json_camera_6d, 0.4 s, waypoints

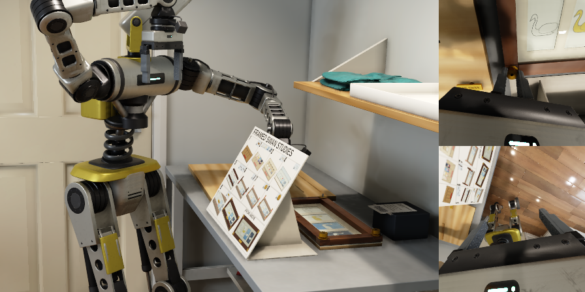R -151 -182 1695, -3 98 20, -62 14 -77, 110. L 187 151 2037, -3 98 20, -6 20 -98, 21. Base. Camera 600, 3 -98 -20
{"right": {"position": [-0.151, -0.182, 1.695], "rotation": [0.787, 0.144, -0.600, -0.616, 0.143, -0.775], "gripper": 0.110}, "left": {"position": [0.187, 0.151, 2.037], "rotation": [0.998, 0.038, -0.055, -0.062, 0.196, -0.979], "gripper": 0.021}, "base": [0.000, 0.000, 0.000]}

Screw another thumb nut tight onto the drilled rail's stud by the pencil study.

{"right": {"position": [-0.151, -0.182, 1.695], "rotation": [0.787, 0.144, -0.600, -0.616, 0.143, -0.775], "gripper": 0.110}, "left": {"position": [0.187, 0.151, 2.037], "rotation": [0.612, 0.175, -0.771, -0.791, 0.099, -0.604], "gripper": 0.012}, "base": [0.000, 0.000, 0.000]}
